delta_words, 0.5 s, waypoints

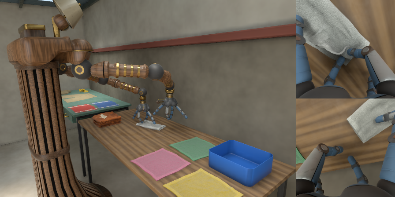R 166 536 1623, -2 100 -2, 45 3 89, 27, tips 0 -23 179, 146 0 157, 0 23 179, -146 0 157. L -67 622 1792, -2 100 -2, -67 -2 -75, 16, tips 0 19 178, 138 0 164, 0 -17 177, -136 0 165. Base. Camera 649, -1 22 98, 100 4 0

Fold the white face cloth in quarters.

R left 3 up 6 near 12 tipaway 1 ccw 11 tipright 1 open 16t500492500i500500500m500508500r499500500 L right 11 up 1 away 19 tipaway 1 ccw 2 tipright 1 open 21t500509501i507500494m500488503r490500492 B500500500
